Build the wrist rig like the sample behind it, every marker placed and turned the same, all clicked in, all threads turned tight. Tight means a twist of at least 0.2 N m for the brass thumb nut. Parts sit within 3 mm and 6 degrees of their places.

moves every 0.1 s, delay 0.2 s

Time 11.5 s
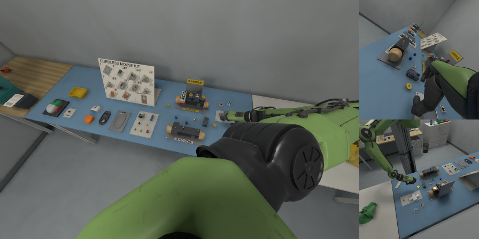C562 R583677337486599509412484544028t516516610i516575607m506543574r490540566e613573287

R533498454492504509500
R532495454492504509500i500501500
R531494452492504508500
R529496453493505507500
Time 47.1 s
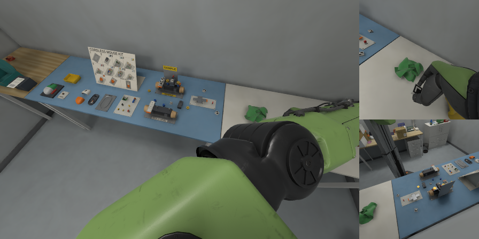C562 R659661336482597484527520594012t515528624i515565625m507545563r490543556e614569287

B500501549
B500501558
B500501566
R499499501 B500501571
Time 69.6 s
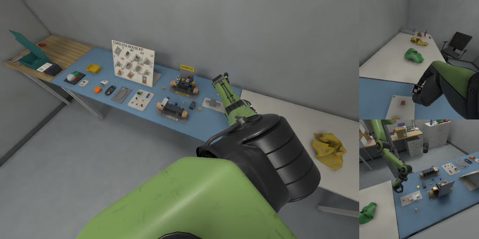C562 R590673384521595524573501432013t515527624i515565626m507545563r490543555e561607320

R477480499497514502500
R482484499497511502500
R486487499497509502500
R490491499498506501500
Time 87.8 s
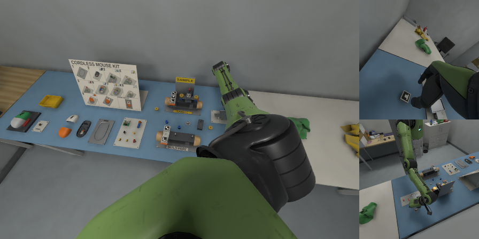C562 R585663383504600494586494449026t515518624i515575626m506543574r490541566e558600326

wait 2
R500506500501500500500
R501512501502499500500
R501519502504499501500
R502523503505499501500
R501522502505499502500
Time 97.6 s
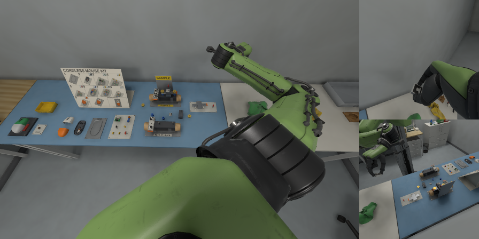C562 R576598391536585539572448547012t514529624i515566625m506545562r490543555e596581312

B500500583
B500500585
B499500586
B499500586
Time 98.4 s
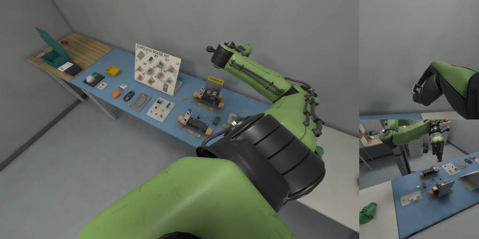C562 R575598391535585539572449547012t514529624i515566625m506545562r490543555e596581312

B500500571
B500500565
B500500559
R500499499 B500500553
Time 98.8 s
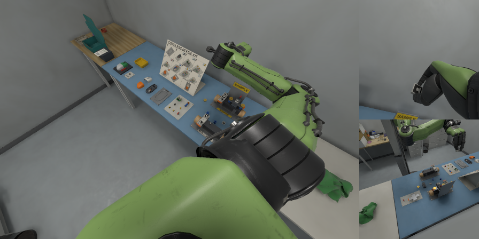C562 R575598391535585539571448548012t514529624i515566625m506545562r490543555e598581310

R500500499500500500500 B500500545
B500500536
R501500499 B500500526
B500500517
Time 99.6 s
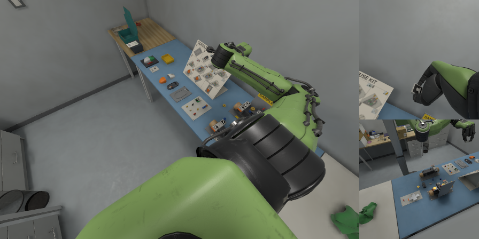C562 R576598391536585539571448547012t514529624i515566625m506545562r490543555e597581312

R500499499t503519494
hold
R500500500
hold
hold
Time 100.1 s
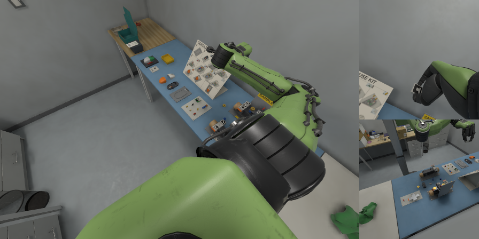C562 R576598391536585539571448547012t515528624i515566625m506545562r490543555e597581312

R499503502499498499500
R499508505499495499500
R498514508498492498500
R497519509497489496500
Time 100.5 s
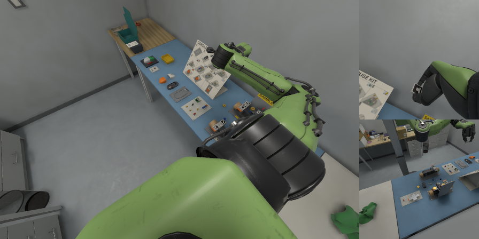C562 R576599391536585539570448549012t515528624i515566625m506545562r490543555e597581312

R496523509496485495500
R495527509495483495500
R494529507494483496500
R493531505494483497500
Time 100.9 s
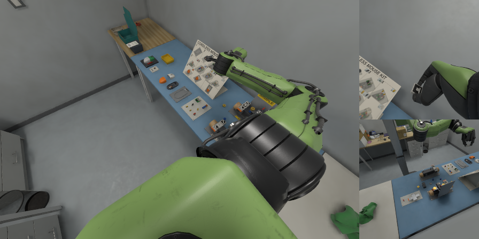C562 R575607395534585541557447563012t515528624i515566625m506545562r490543555e599579309

R493531503494483497500
R494532500493483497500
R494532497493483498500
R494533495493483499500
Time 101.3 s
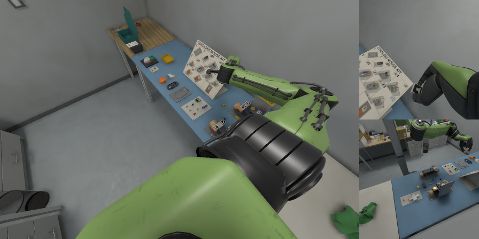C562 R572620397528587541537451579012t515528624i515566625m506545562r490543555e602577306

R494533492492484499500
R494533489492484499500
R494533486491484499500
R495533484491483500500
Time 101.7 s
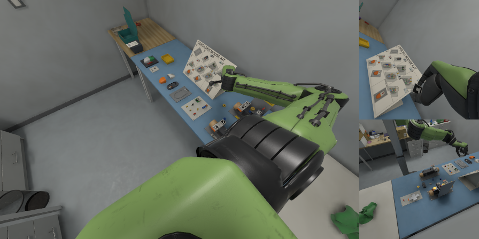C562 R569636394520591537513460591012t515528624i515566625m506545562r490543555e605574304

R496533481491484501500
R497531478491484501500
R498530475490485501500
R499528473490485501500
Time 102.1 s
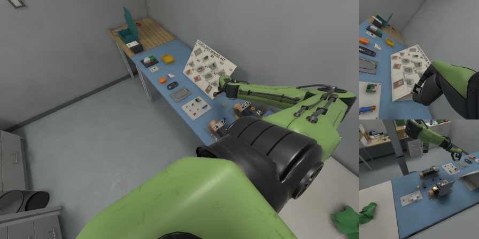C562 R567648387513595530493471595012t515528624i515566625m506545562r490543555e606573302

R499527471489485502500
R500526469489485503500
R501524467489485503500
R502522465489486503500
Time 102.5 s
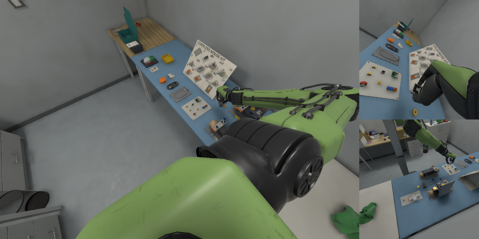C562 R566661374505599516470486594012t515528624i515566625m506545562r490543555e608569300

R502520462488486504500
R503518461488486504500
R504515462488488504500
R504511465489489504500
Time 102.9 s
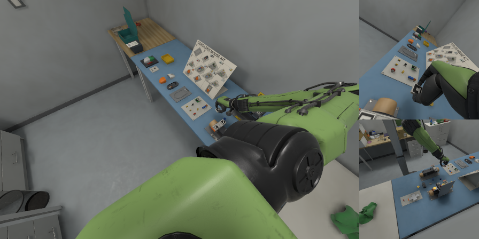C562 R567669360498600502454497589012t515528624i515566625m506545562r490543555e609567300

R504508471491491504500
R504505476493493503500
R503503482494495502500
R502502486495496502500
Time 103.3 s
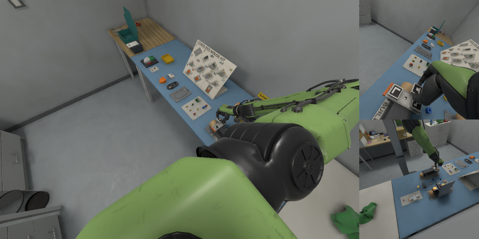C562 R569674344493599487440506580012t515528624i515566625m506545562r490543555e610564300

R501502489
R501501492498498501500
R501500495
hold
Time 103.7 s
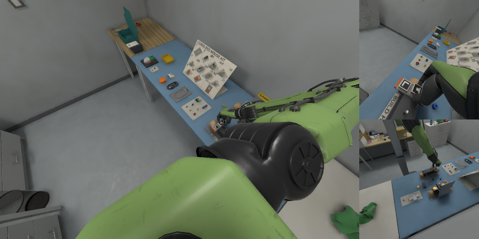C562 R569675339492598482437509577012t515528624i515566625m506545562r490543555e610563300

R499500500499500500500
R499500500
Rt501519494
hold
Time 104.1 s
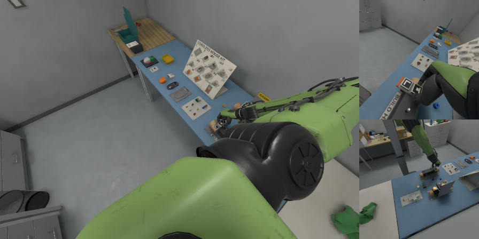C562 R569675339492598481436510577012t515528624i515566625m506545562r490543555e610563301

hold
R500498500
R500493500e500494499
R500488500e500489499
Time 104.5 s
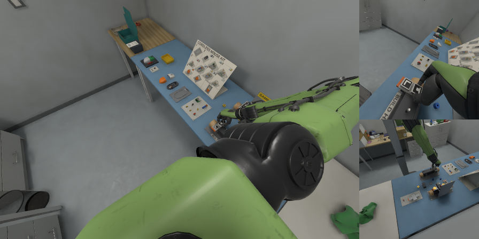C562 R569675339492598480436510577012t515529624i515566625m506545562r490543555e609562301

R500488500e500489499
hold
hold
hold
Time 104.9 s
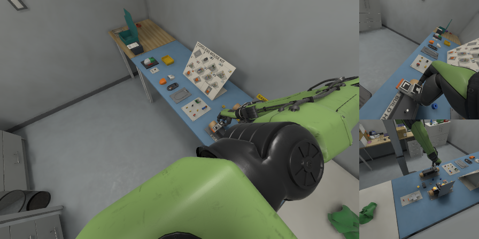C562 R570674339492598481436510577012t515529624i515566625m506545562r490543555e610563301

hold
hold
hold
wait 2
R499501500502501499500
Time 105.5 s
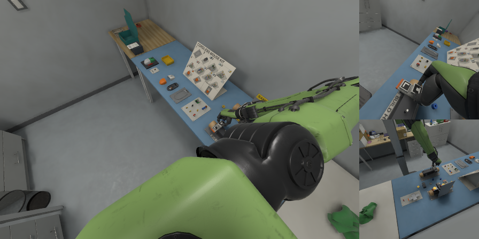C562 R570674339492598481436510577012t515529624i515566625m506545562r490543555e609563301

R499503500504501499500
R499505499506502498500
R498507500507503498500
R497507500507504498500
R497506499505503498500
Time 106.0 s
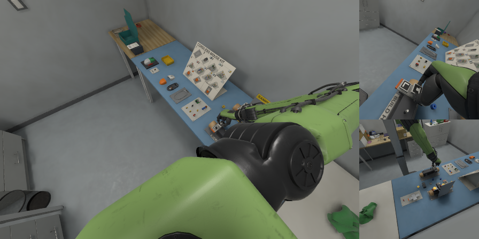C562 R569676339493599485438507578012t515529624i515566625m506545562r490543555e611565297

R498505499504502498500
R498505500504502498500
R498504500503502499500
R499503499502501499500
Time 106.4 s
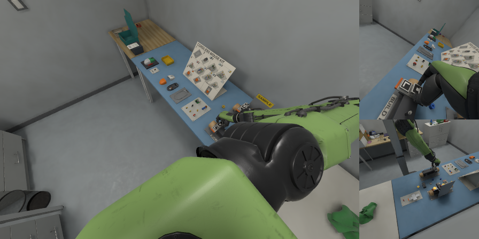C562 R569679339495600494441502581012t515529624i515566625m506545562r490543555e612571291

R499503499502500500500
hold
R500501500
hold
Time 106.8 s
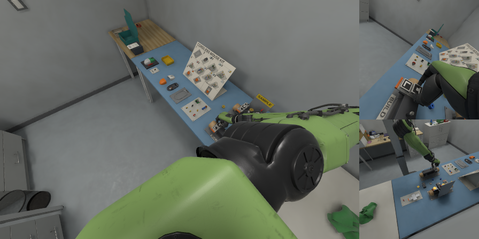C562 R568680339497600498443500582012t515529624i515566625m506545562r490543555e612574287

hold
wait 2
R500501500501500500500
R501503501
R501503500502501500500
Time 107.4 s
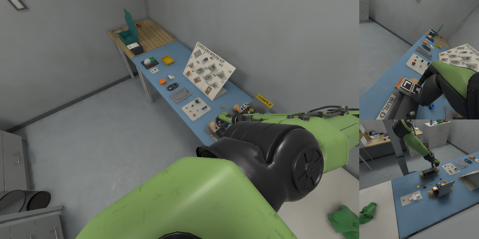C562 R568680339496600498443499582012t515529624i515566625m506545562r490543555e612575286

R500503500
R500503499
R500503500501500500500
hold
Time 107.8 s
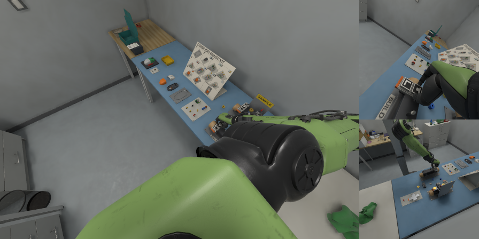C562 R568682339496600500443497582012t515529624i515566625m506545562r490543555e612577284

R500501500
hold
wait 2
Rt503530487i505470487m500500501r500499501
Rt503529488i505471488
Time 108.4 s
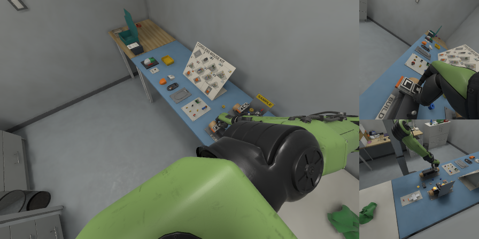C562 R568682340496600501443497582012t515529624i515566625m506545562r490543555e612578283

R500500500t501510497i500490497r500500501
Rt500498501i496501500m500500499r500501499
Rt500497500i498502500m500500499
Rt500497500i499503500
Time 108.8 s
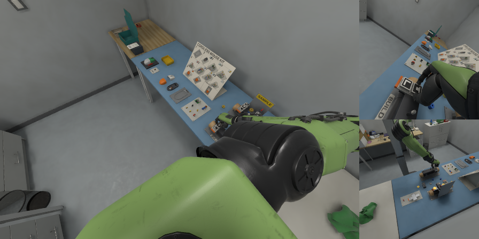C562 R568682340496600501444497583011t515529623i518566626m506545563r490543556e612578283

Rt500496500i499504500
Rt500494501i499506500m500499505r500498504
Ri500504500m500498507r500499505
Rt501497500m500499508r500499505
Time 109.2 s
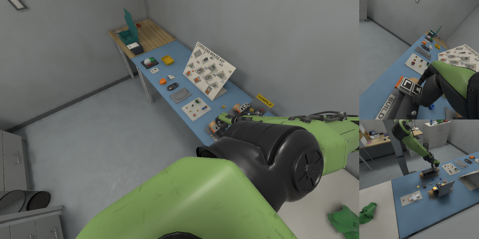C562 R568682340496600501443497582017t514525624i515570626m506545562r490544555e612578283

Rm500500506r500499506
Rm500500505r500499505
R500497500499498499500m500500502r500499504
R500493500498496499500m500500502
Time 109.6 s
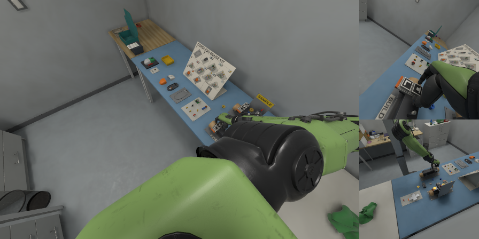C562 R568682340496600501443497582023t515520624i515574626m506544572r490541563e612578283

R500488501495494498500r500499501
R500486502493492498500
R499485502491489501500
R499486501491487504500
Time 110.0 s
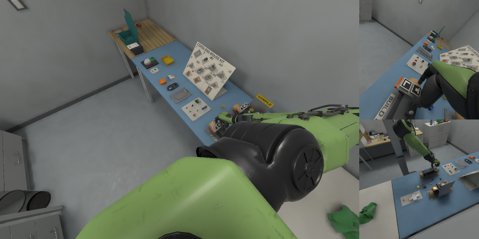C562 R569678340498600496438502579023t515520624i515574626m506543574r490540566e612569293

R500488501492488505500
R501489500494491506500
R501491500496493506500
R501493500497494505500
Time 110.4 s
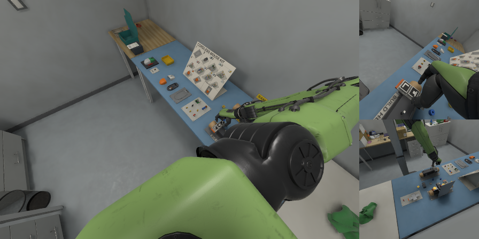C562 R568674340496599485427507568023t515520624i515574626m506543574r490540566e609562302

R500496500
hold
hold
hold
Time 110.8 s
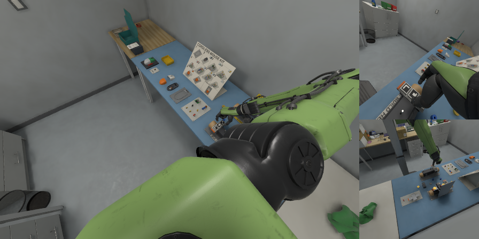C562 R569671340491597480421505561023t515520624i515574626m506543574r490540566e608560305

Ri500501500
Rt515505501i500511500m500500502r500500502
Rt540526493i502533495m498512532r500499516
Rt550547477i506552485m497555551r497525547
Rt535561461i510553474m498599528r493576546
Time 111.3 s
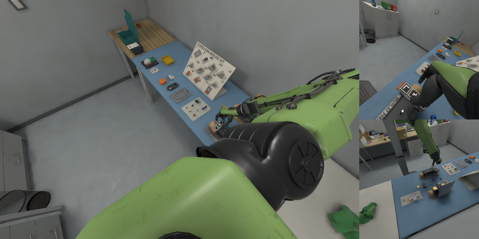C562 R569671340491597480421505561024t525523625i515581626m506543577r490540567e608560305

Rt500561455i509531481m500595492r493597516
Rt485540471i506512489r496577482
Rt490516488i502505495m501511492r499526486
Rt497500501i497493507m500491507r500505495
